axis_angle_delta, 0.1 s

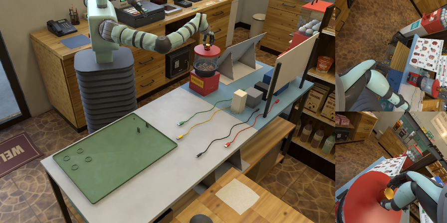R 600 -233 320, 0 0 -100, 90 44 0, 34, tips 12 16 104, 20 63 105, 5 63 106. L 299 300 374, 36 -93 -8, -39 -23 89, 81, tips 13 10 103, 18 -89 104, 3 -90 105. Base. Camera -16 -1743 1063, 19 77 -62, 97 -23 1

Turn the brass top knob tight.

right position: 0.0 -0.2 0.0; rotation: -0.03 0.38 -0.93 0.1; gripper: 2.3; thumb: 0.0 0.5 0.0; index: 0.0 -0.6 0.0; middle: 0.0 -0.6 0.0
left position: 0.0 0.0 0.0; middle: 0.0 0.0 0.0
base: 0.0 0.0 0.0
